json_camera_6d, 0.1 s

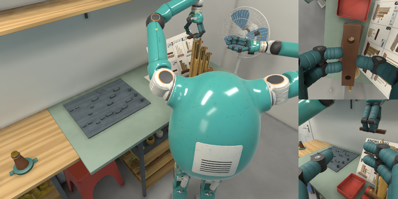R 437 -297 1177, -98 -12 16, 20 -66 73, 46, tips 0 -32 145, 12 31 147, -12 31 146. L 259 -368 1283, 0 79 61, -71 -43 56, 16, tips 0 18 129, 12 -14 130, -12 -15 130. Base. Camera 961, -2 -75 -66
{"right": {"position": [0.437, -0.297, 1.177], "rotation": [-0.017, -0.746, -0.666, 0.197, -0.656, 0.729], "gripper": 0.046, "thumb": [0.000, -0.032, 0.145], "index": [0.012, 0.031, 0.147], "middle": [-0.012, 0.031, 0.146]}, "left": {"position": [0.259, -0.368, 1.283], "rotation": [-0.703, 0.435, -0.562, -0.711, -0.431, 0.556], "gripper": 0.016, "thumb": [0.000, 0.018, 0.129], "index": [0.012, -0.014, 0.130], "middle": [-0.012, -0.015, 0.130]}, "base": [0.000, 0.000, 0.000]}

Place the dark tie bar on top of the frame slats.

{"right": {"position": [0.437, -0.297, 1.177], "rotation": [-0.018, -0.746, -0.666, 0.198, -0.655, 0.729], "gripper": 0.046, "thumb": [0.000, -0.032, 0.145], "index": [0.012, 0.031, 0.146], "middle": [-0.012, 0.031, 0.146]}, "left": {"position": [0.297, -0.376, 1.306], "rotation": [-0.763, 0.408, -0.502, -0.647, -0.477, 0.595], "gripper": 0.001, "thumb": [0.000, 0.014, 0.127], "index": [0.012, -0.010, 0.129], "middle": [-0.012, -0.011, 0.129]}, "base": [0.000, 0.000, 0.000]}
